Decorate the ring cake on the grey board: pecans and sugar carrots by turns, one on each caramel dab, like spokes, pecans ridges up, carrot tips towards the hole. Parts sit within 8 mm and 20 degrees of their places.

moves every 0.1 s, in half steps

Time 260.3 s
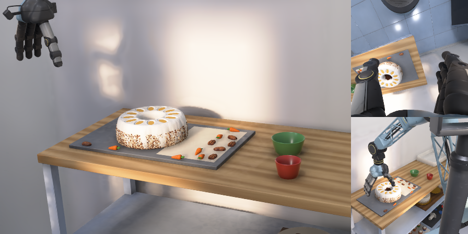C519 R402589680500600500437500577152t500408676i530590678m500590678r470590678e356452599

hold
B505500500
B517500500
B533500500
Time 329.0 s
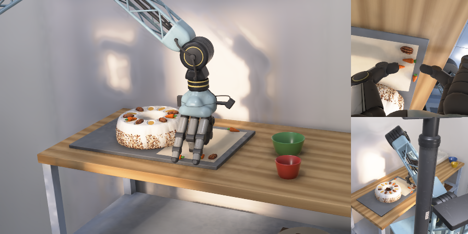C519 R517655641500600500461500408048t500463658i530624657m500535660r470625657e429513659

hold
hold
R499516502
R499530502
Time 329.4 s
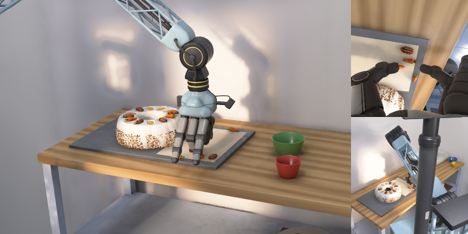C519 R517655641500600500461500408048t500463658i530624657m500535660r470625657e429514659

R499536502
R499530502t500501500m500498500
R498522499t500504500m500495500
R500514500
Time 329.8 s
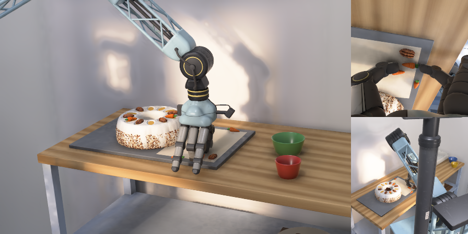C519 R516662641500600500461500408046t500464658i530624657m500533660r470625657e431517659

R500508500m500495500
Rt500504500m500495500
Rt500506500
Rm500495500
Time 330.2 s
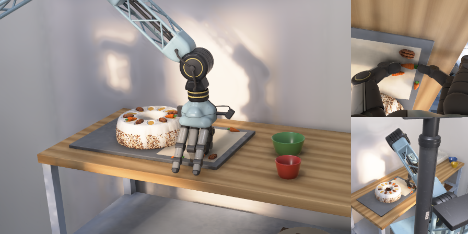C519 R517662641500600500461500408037t500468658i530624657m500529659r470625657e431518659

Rm500496501
Rt500499500m500499500
Rt500500499i500495504m500498499r500497503
Rt500501499i500493506m500497499r500494505
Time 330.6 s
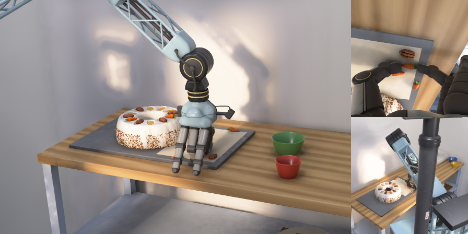C519 R517662641500600500461500408036t500469657i530622659m500528659r470624658e431518659

Ri500493506r500494505
R498500499t500502500i500492506r500495504
R498492499r500494504
R497474503499498502500e486488507
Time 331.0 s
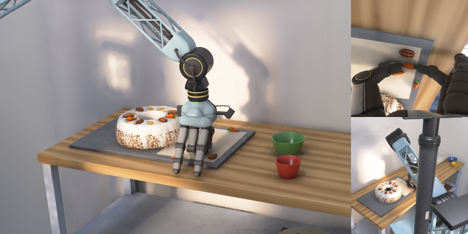C519 R516661641500600500461500408035t500469658i530614666m500527659r470616664e431517659

R490456509500496500500i500497502r500494504
R475446522500490500500
R461442533500486500500
R446450549500480500500
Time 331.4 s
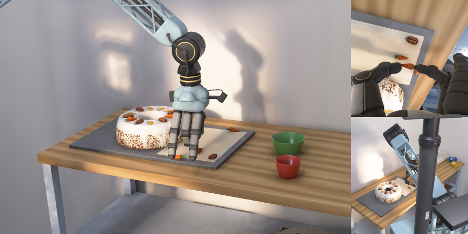C519 R511650646500600501469501405035t500469658i530612667m500527659r470612667e424509661

R433458558497476501500
R426464564497476501500
R428464565500474500500
R428464565500474500500e433456519
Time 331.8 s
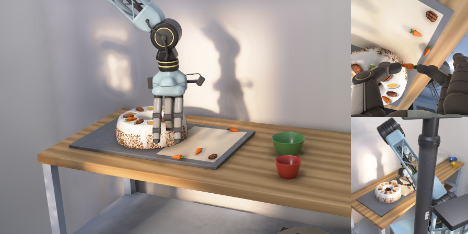C519 R495643660501600500487500401035t500469658i530611667m500527659r470612667e411498665

R427464562499474502500e433462519
R432470560499476502500
R443474551499480502500
R461482535499486502500
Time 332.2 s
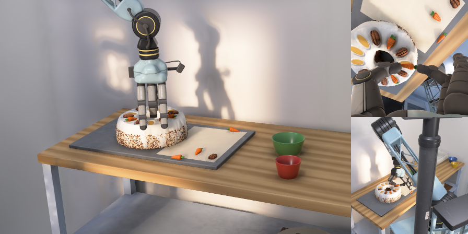C519 R482636671500600500503500400035t500469658i530611667m500527659r470612667e397490667

R475490522500492500500
R489496510502496501500
hold
R501498498
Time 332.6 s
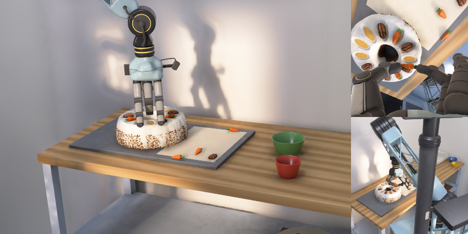C519 R480635673500600500506500400035t500469658i530611667m500527659r470612667e395488667

hold
R500502500
R501516498500498500500
R502532496
